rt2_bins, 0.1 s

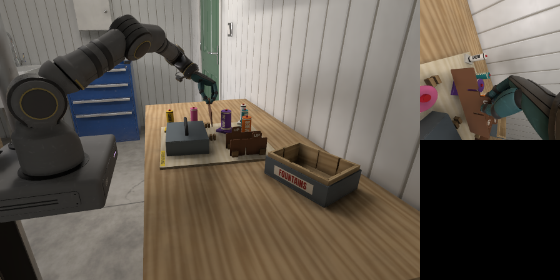R 511 310 136, 5 -50 -86, 100 -1 6, 0, tips 13 32 104, 18 44 105, 4 43 106. Base. Camera 309 -610 370, 20 90 -39, 98 -22 -1

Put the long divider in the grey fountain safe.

0 130 113 132 130 131 149 255 128 128 128 128 128 128 128 128 128 128 128 128
